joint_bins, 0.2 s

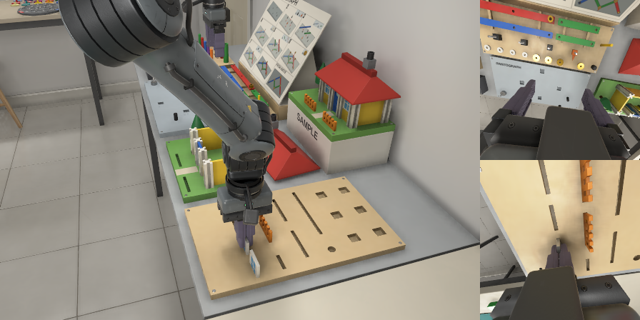R joints -12 53 -44 89 -31 -35 -9, 185 -369 24, 0 0 -100, 100 -1 0, 5. L joints -22 -1 5 117 6 -94 -11, 300 280 196, 0 0 -100, 0 -100 0, 94. Torso joints 686. Base. Camera 2 -941 611, 24 80 -55, 95 -30 -1

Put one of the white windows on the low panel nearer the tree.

125 134 131 139 124 125 135 0 128 128 128 128 128 128 128 255 128 128 128 128
